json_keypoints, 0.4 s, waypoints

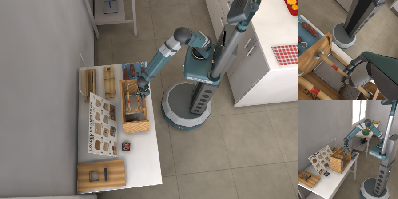R 429 389 1002, 58 18 -80, -76 -24 -60, 7, tips 16 35 124, 21 56 126, 5 57 125. Base. Camera 221 1010 2426, 8 -39 -92, -97 -23 1
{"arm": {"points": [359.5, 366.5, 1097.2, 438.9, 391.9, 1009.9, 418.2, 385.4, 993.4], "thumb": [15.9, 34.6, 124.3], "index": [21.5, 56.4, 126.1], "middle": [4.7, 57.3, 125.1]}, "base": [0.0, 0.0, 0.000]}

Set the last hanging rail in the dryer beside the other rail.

{"arm": {"points": [359.5, 366.6, 1097.2, 445.8, 394.2, 1015.3, 411.3, 383.3, 987.9], "thumb": [15.9, 25.6, 124.6], "index": [21.6, 68.0, 125.2], "middle": [4.7, 66.8, 125.3]}, "base": [0.0, 0.0, -0.001]}
